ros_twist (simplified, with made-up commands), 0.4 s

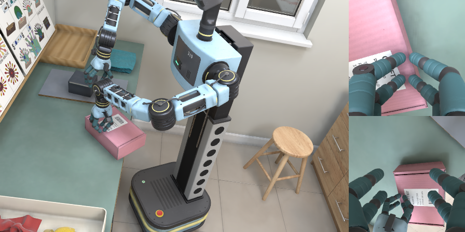R 441 -188 1019, 20 4 -98, -97 -17 -20, 61, tips 19 -39 131, 19 39 131, -19 40 131, -19 -38 131. L 465 -29 890, 0 -1 -100, 100 0 0, 3, tips 19 10 131, 19 -9 130, -19 -10 131, -19 10 131. Base. Camera 842 1037 1960, -44 -63 -64, -88 44 18

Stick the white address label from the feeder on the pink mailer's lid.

right_twist: {linear: {x: 0.004, y: -0.004, z: 0.002}, angular: {x: 0.01, y: 0.02, z: 0.00}}
right_gripper: {position: 0.062}
right_thumb: {thumb_x: 0.000, thumb_y: 0.000, thumb_z: 0.000}
right_index: {index_x: 0.000, index_y: 0.000, index_z: 0.000}
right_middle: {middle_x: 0.000, middle_y: 0.000, middle_z: 0.000}
right_ring: {ring_x: 0.000, ring_y: 0.000, ring_z: 0.000}
left_twist: {linear: {x: -0.099, y: 0.000, z: 0.013}, angular: {x: 0.01, y: 0.00, z: 0.00}}
left_gripper: {position: 0.005}
left_thumb: {thumb_x: 0.000, thumb_y: 0.000, thumb_z: 0.000}
left_index: {index_x: 0.000, index_y: -0.002, index_z: 0.000}
left_middle: {middle_x: 0.000, middle_y: 0.000, middle_z: 0.000}
left_ring: {ring_x: 0.000, ring_y: 0.000, ring_z: 0.000}
cmd_vel: {linear: {x: 0.000, y: 0.000}, angular: {z: 0.000}}
